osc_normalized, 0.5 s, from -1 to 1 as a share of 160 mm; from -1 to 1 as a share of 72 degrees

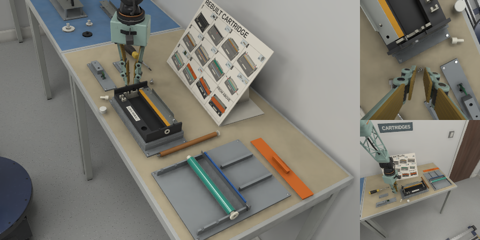R 655 -217 32, 0 0 -100, -81 59 0, 19. Base. Camera 197 -1220 818, 43 62 -66, 86 -50 8

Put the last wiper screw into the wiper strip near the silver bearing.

[-0.036, -0.015, 0.028, -0.002, -0.008, 0.574, 0.78, 0.000, 0.000, 0.000]
